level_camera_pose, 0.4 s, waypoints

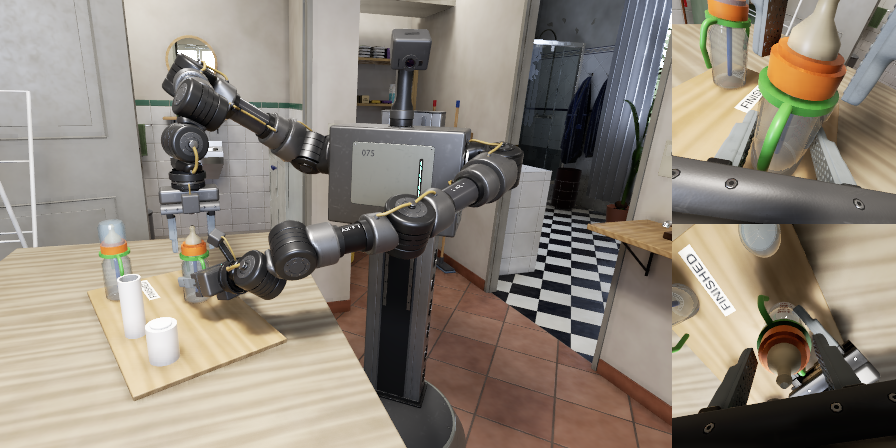R -289 294 801, 0 100 0, 93 0 37, 60. L -287 367 800, -76 29 58, 60 -1 80, 53. Base. Camera 428, 1 29 96, 100 -2 0
R428574450500600500593500537060 L428592450424529558560499580053 B500500500

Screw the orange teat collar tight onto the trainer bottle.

R428574450500600499527501596060 L428592450424529558560499580045
